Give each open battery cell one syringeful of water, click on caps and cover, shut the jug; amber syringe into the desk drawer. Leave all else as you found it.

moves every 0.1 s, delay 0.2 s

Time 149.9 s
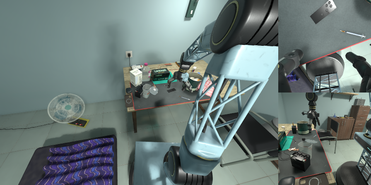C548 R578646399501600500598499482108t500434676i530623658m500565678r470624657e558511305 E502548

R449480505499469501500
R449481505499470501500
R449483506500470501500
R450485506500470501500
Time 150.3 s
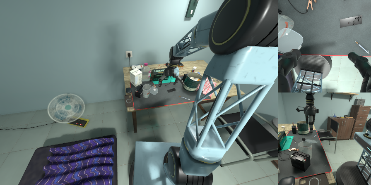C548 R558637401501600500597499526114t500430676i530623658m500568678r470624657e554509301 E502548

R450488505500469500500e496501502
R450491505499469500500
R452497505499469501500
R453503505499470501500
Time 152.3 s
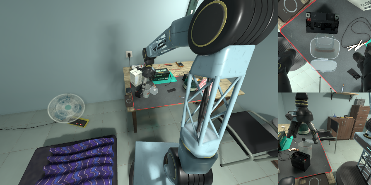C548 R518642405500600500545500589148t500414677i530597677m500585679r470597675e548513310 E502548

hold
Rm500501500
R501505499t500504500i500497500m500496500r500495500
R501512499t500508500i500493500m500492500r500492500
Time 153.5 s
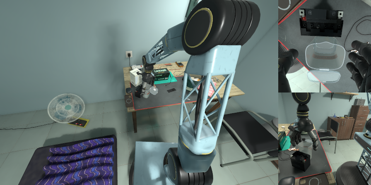C548 R518656405501600500546500589116t500427677i530567678m500566678r470566678e547517317 E502548

Rt500508499i500496500m500496500r500496500
R500500500t500509499i500497500
Rt500499500i500498500m500498500r500498500
Rt500502500i500496500m500496500r500496500
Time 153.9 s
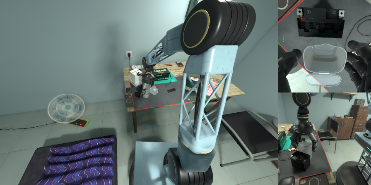C548 R518657405501600500546500589100t500436676i530560678m500559678r470559678e547517318 E502548

Rt500501500i500499500m500499500r500499500
Ri500501500r500501500
Rt500505500i500498500m500499500r500499500
Rt500502500i500500499m500501500r500501500
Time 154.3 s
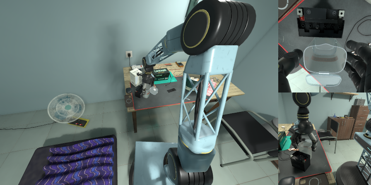C548 R518657405501600500546500589098t500436676i530558678m500557678r470558678e547517318 E502548

Rt500503500m500499500r500499500
Rt500501500i500501500m500501500r500501500
hold
Rt500501500i500497501m500499500r500499500
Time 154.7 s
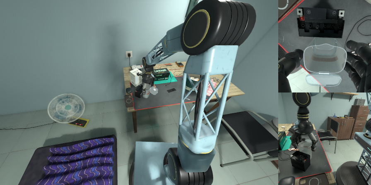C548 R518657405501600500546500589095t500439676i530558678m500557678r470558678e547517318 E502548

Rt500505500i500493500m500495500r500495500
Rt500508500i500491500m500491500r500492500
Rt500511500i500490500m500490500r500489500
Rt500509500i500495500m500495500r500495500
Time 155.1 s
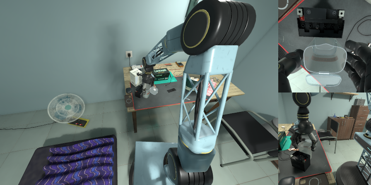C548 R518657405501600500546500589087t500443676i530552678m500553678r470554678e547517318 E502548

Rt500499500i500496500m500502500r500495500
Rt500501500i500499500m500498500r500500499
Rt500505499i500498499m500495499r500498499
Rt500510499i500497499m500493499r500497499
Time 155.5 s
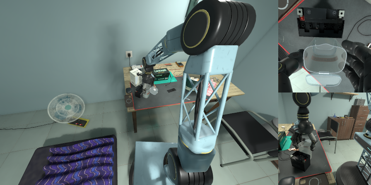C548 R518657405501600500546500589083t500446676i530547678m500552678r470547678e547517318 E502548

hold
Rt500511499i500495500m500490500r500496500
Rr500496500
hold
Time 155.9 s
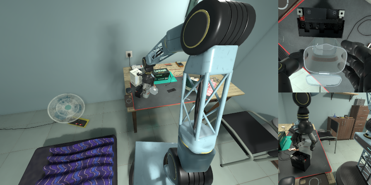C548 R518657405501600500546500589080t500448676i530545678m500552678r470545677e547517318 E502548

hold
hold
hold
R506493497500498500500
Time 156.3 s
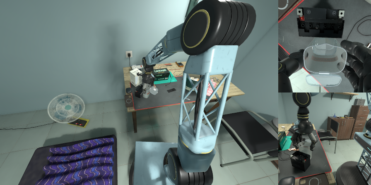C548 R518657405501600500546500589080t500448676i530544678m500551678r470544677e547517318 E502548

R512486495500494500500
R514485495500485500500
R511490498500476500500
R510495500500471500500
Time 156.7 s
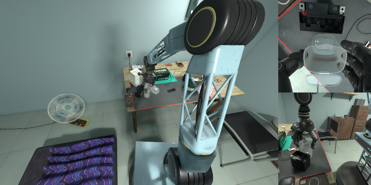C548 R522654404501600500537499593080t500448676i530544678m500551678r470544678e549515315 E502548

R510495500500470500500
R511496500500470500500
R511497501499470500500
R512498500499469500500
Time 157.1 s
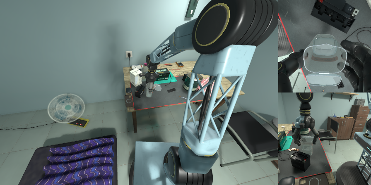C548 R526652403500600501496499600080t500448676i530544678m500551678r470544678e554514313 E502548

R512498500500469500500
R511499500500470500500e516501500
R511499500500470500500
R512500500500470500500
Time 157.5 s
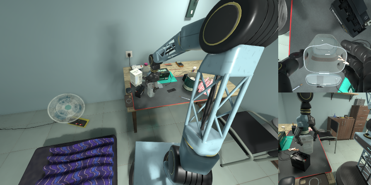C548 R531651404500600501454499589080t500448676i530544678m500551678r470544678e559514313 E502548

R512499500500470500500
R511500500500470500500
R511500500500470500500
R512500500500470500500
